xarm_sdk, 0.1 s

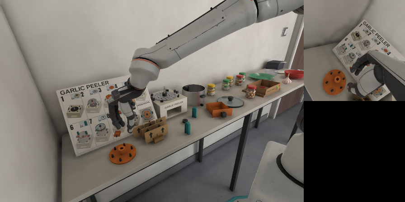R 626 304 119, 1 -1 -100, 100 6 1, 38, tips 21 37 177, 34 96 178, 9 96 177, -14 57 94, -30 55 85. Base. Camera 172 574 463, 65 -63 -42, -72 -69 -8
arm.set_servo_cartesian([626.0, 304.1, 119.4, 179.5, 0.4, 93.6])
arm.set_gripper_position(235)
arm.move_thumb(21.3, 37.1, 176.9)
arm.move_index(33.6, 95.9, 178.0)
arm.move_middle(9.2, 96.3, 177.5)
arm.move_ring(-13.7, 56.7, 93.7)
arm.move_little(-30.4, 55.3, 84.7)
base.move(0.0, 0.0, 0.0)

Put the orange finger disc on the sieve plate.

arm.set_servo_cartesian([621.5, 326.5, 94.2, 179.4, -0.2, 93.3])
arm.set_gripper_position(238)
arm.move_thumb(21.3, 37.2, 176.9)
arm.move_index(33.4, 95.3, 178.0)
arm.move_middle(9.2, 96.5, 177.4)
arm.move_ring(-13.7, 56.5, 93.2)
arm.move_little(-30.2, 55.4, 84.8)
base.move(0.0, -0.1, 0.0)
